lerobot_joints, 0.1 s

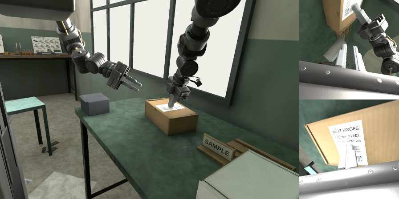R joints 77 -3 -124 64 -33 8 -16, 538 57 93, 0 38 -93, -1 -93 -38, 0. L joints 20 45 -89 125 33 -28 -46, 379 86 178, 67 -64 -38, 50 0 87, 13. Torso joints 908. Base. Camera 96 -570 372, 44 84 -33, 89 -45 6
{"right_j1.pos": 77.1, "right_j2.pos": -2.8, "right_j3.pos": -124.1, "right_j4.pos": 64.4, "right_j5.pos": -33.3, "right_j6.pos": 8.1, "right_j7.pos": -15.8, "right_grip.pos": 0, "left_j1.pos": 20.0, "left_j2.pos": 44.9, "left_j3.pos": -89.4, "left_j4.pos": 124.6, "left_j5.pos": 33.3, "left_j6.pos": -27.8, "left_j7.pos": -45.6, "left_grip.pos": 12, "t1.pos": 908.1, "forward.pos": 0.0, "left.pos": 0.0, "turn_left.pos": 0.0}

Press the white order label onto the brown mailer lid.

{"right_j1.pos": 76.4, "right_j2.pos": -3.4, "right_j3.pos": -124.4, "right_j4.pos": 62.7, "right_j5.pos": -33.1, "right_j6.pos": 9.0, "right_j7.pos": -16.4, "right_grip.pos": 0, "left_j1.pos": 20.3, "left_j2.pos": 44.9, "left_j3.pos": -89.4, "left_j4.pos": 124.3, "left_j5.pos": 33.0, "left_j6.pos": -27.7, "left_j7.pos": -45.0, "left_grip.pos": 12, "t1.pos": 907.7, "forward.pos": 0.0, "left.pos": 0.0, "turn_left.pos": 0.0}
